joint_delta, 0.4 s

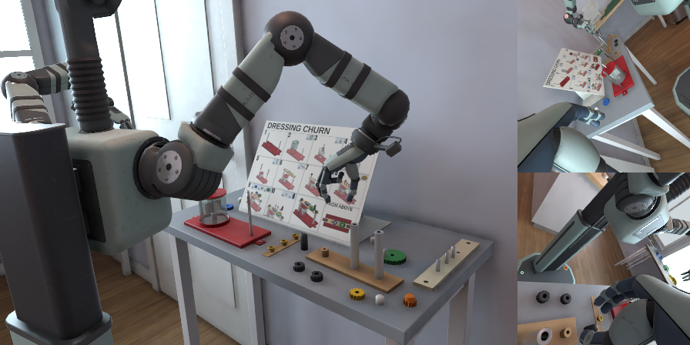R joints 156 29 -49 96 -63 -80 -109, 311 -414 166, 0 4 -100, -41 91 4, 32, tips 12 17 104, 20 62 105, 5 62 105, -8 33 55. L joints 157 55 27 80 75 -67 -149, 419 379 229, -1 -1 -100, -17 98 -1, 81, tips 12 11 103, 20 -90 104, 5 -89 105, -8 -34 55. Torso joints 681. Base. Camera -477 -715 469, 81 51 -27, 52 -85 -7

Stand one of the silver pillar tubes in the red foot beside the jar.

R445547476436489495454501t500499500i500500500m500501500r500500500 Lt500500500i500499500m500500500r500500500 B500500500
